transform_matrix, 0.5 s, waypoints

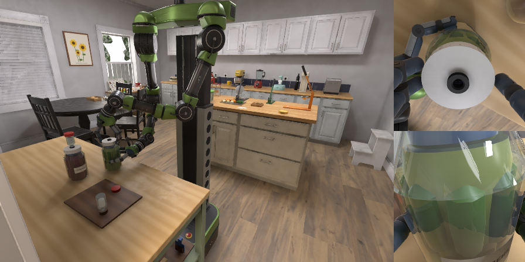R 449 -184 929, 86 -48 -17, -49 -87 0, 81, tips 0 -46 145, 12 51 146, -12 53 146. L 441 -185 1031, 0 0 -100, 46 -89 0, 76, tips 0 47 145, 12 -46 147, -12 -46 147. Base. Camera 998 704 1438, -80 -49 -35, -52 85 1
right matrix: 0.146 -0.487 0.861 0.449 -0.087 -0.873 -0.479 -0.184 0.985 -0.005 -0.170 0.929; gripper: 0.081; thumb: 0.000 -0.046 0.145; index: 0.012 0.051 0.146; middle: -0.012 0.053 0.146
left matrix: 0.887 0.462 0.000 0.441 0.462 -0.887 0.000 -0.185 0.000 0.000 -1.000 1.031; gripper: 0.076; thumb: 0.000 0.047 0.145; index: 0.012 -0.046 0.147; middle: -0.012 -0.046 0.147
base: 0.000 0.000 0.000

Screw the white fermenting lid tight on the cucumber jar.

right matrix: 0.144 -0.488 0.861 0.449 -0.085 -0.873 -0.480 -0.184 0.986 -0.004 -0.167 0.929; gripper: 0.067; thumb: 0.000 -0.013 0.139; index: 0.012 0.025 0.144; middle: -0.012 0.024 0.143
left matrix: 0.936 0.352 0.002 0.442 0.352 -0.936 0.000 -0.185 0.002 0.000 -1.000 1.031; gripper: 0.053; thumb: 0.000 0.033 0.144; index: 0.012 -0.036 0.146; middle: -0.012 -0.036 0.146
